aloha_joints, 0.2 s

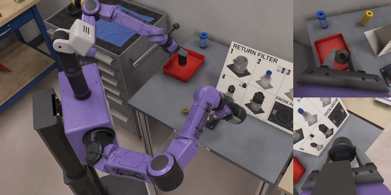R joints 124 47 65 105 63 71 -131, 611 -178 216, 61 7 -79, -8 -99 -15, 76. L joints 150 60 27 120 55 58 54, 565 317 155, 64 9 -76, 14 -99 1, 42. Torso joints 770. Base. Camera 183 -886 1269, 8 65 -75, 96 -26 -11
[2.620, 1.042, 0.465, 2.090, 0.963, 1.020, 0.936, 0.45, 2.168, 0.819, 1.130, 1.832, 1.092, 1.240, -2.288, 0.81, 0.770, 0.000, 0.000, 0.000]

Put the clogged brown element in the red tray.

[2.526, 1.073, 0.420, 2.088, 0.812, 0.964, 1.062, 0.34, 2.170, 0.822, 1.130, 1.835, 1.091, 1.241, -2.287, 0.71, 0.770, 0.000, 0.000, 0.000]
